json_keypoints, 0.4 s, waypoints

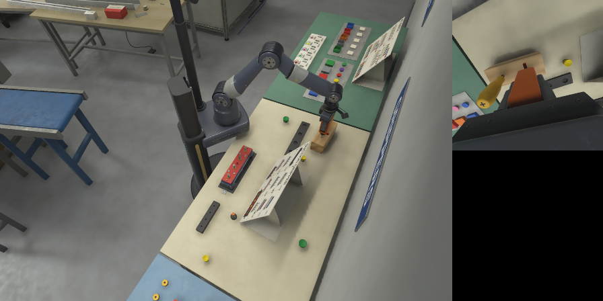R 469 -350 172, 1 0 -100, -84 -54 0, 42. Base. Camera -300 -1101 1356, 17 57 -81, 92 -39 -9
{"arm": {"points": [468.4, -349.6, 292.3, 495.2, -333.4, 172.4, 443.0, -366.7, 172.2]}, "base": [0.0, 0.0, 0.000]}

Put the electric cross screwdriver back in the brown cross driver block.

{"arm": {"points": [468.7, -349.4, 287.6, 491.0, -336.0, 167.6, 447.2, -363.9, 167.6]}, "base": [0.6, 0.1, 0.001]}
